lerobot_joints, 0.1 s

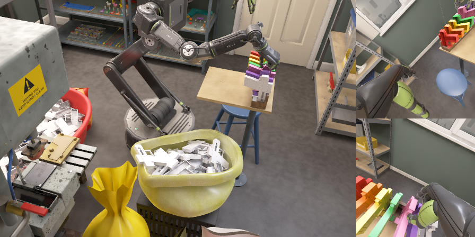R joints 73 15 -38 60 51 -79 19, 670 -96 186, -9 25 -96, 98 22 -3, 24, tips 16 20 124, 16 73 125, 6 45 62, -10 43 56, -22 42 51. L joints 90 89 -59 132 85 -85 42, 366 340 261, 0 0 -100, -100 0 0, 96, tips 15 12 123, 21 -106 124, 4 -106 125, -13 -107 122, -28 -104 102. Torso joints 332. Base. Camera 899 -1493 975, -34 68 -65, 88 48 4
{"right_j1.pos": 72.5, "right_j2.pos": 14.7, "right_j3.pos": -38.1, "right_j4.pos": 59.7, "right_j5.pos": 51.3, "right_j6.pos": -79.5, "right_j7.pos": 19.3, "right_grip.pos": 25, "right_thumb_x.pos": 16.1, "right_thumb_y.pos": 19.6, "right_thumb_z.pos": 124.4, "right_index_x.pos": 16.3, "right_index_y.pos": 73.1, "right_index_z.pos": 125.2, "right_middle_x.pos": 6.3, "right_middle_y.pos": 44.7, "right_middle_z.pos": 62.3, "right_ring_x.pos": -10.1, "right_ring_y.pos": 43.4, "right_ring_z.pos": 55.6, "right_little_x.pos": -22.0, "right_little_y.pos": 42.2, "right_little_z.pos": 51.1, "left_j1.pos": 89.7, "left_j2.pos": 89.2, "left_j3.pos": -59.3, "left_j4.pos": 131.5, "left_j5.pos": 85.2, "left_j6.pos": -85.5, "left_j7.pos": 42.5, "left_grip.pos": 100, "left_thumb_x.pos": 15.1, "left_thumb_y.pos": 12.0, "left_thumb_z.pos": 123.1, "left_index_x.pos": 21.1, "left_index_y.pos": -105.7, "left_index_z.pos": 124.2, "left_middle_x.pos": 4.0, "left_middle_y.pos": -106.2, "left_middle_z.pos": 125.3, "left_ring_x.pos": -12.5, "left_ring_y.pos": -106.9, "left_ring_z.pos": 121.5, "left_little_x.pos": -28.1, "left_little_y.pos": -104.4, "left_little_z.pos": 102.2, "t1.pos": 331.7, "forward.pos": 0.0, "left.pos": 0.0, "turn_left.pos": 0.0}

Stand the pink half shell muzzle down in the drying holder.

{"right_j1.pos": 71.9, "right_j2.pos": 14.5, "right_j3.pos": -38.7, "right_j4.pos": 61.0, "right_j5.pos": 50.3, "right_j6.pos": -79.4, "right_j7.pos": 20.2, "right_grip.pos": 10, "right_thumb_x.pos": 18.3, "right_thumb_y.pos": 44.5, "right_thumb_z.pos": 118.3, "right_index_x.pos": 18.6, "right_index_y.pos": 49.4, "right_index_z.pos": 118.2, "right_middle_x.pos": 6.3, "right_middle_y.pos": 44.7, "right_middle_z.pos": 62.2, "right_ring_x.pos": -10.2, "right_ring_y.pos": 43.6, "right_ring_z.pos": 55.4, "right_little_x.pos": -21.6, "right_little_y.pos": 42.2, "right_little_z.pos": 51.3, "left_j1.pos": 89.7, "left_j2.pos": 89.1, "left_j3.pos": -59.3, "left_j4.pos": 131.5, "left_j5.pos": 85.2, "left_j6.pos": -85.5, "left_j7.pos": 42.5, "left_grip.pos": 100, "left_thumb_x.pos": 15.1, "left_thumb_y.pos": 12.0, "left_thumb_z.pos": 123.1, "left_index_x.pos": 21.1, "left_index_y.pos": -105.6, "left_index_z.pos": 124.2, "left_middle_x.pos": 4.0, "left_middle_y.pos": -106.2, "left_middle_z.pos": 125.3, "left_ring_x.pos": -12.5, "left_ring_y.pos": -106.9, "left_ring_z.pos": 121.5, "left_little_x.pos": -28.1, "left_little_y.pos": -104.4, "left_little_z.pos": 102.2, "t1.pos": 331.7, "forward.pos": -0.1, "left.pos": 0.2, "turn_left.pos": 0.0}
